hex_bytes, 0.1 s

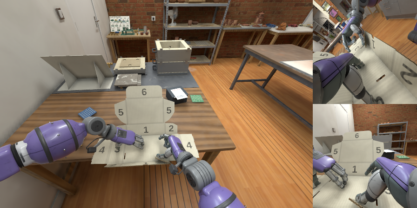R 17 524 288, -62 74 28, 12 -26 96, 42, tips 16 8 124, 15 87 125, 6 43 74, -10 41 66. L -132 557 305, 0 99 15, -100 1 -4, 96, tips 16 10 123, 21 -106 124, 4 -107 125, -13 -107 122. Base. Head -4 42. Camera 1312, 0 67 75, 100 0 0

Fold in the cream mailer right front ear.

80C88875988880D8538C1800800800800800800800800800800800800800800800800800800000800800800800800800800800800800800800800800800800800
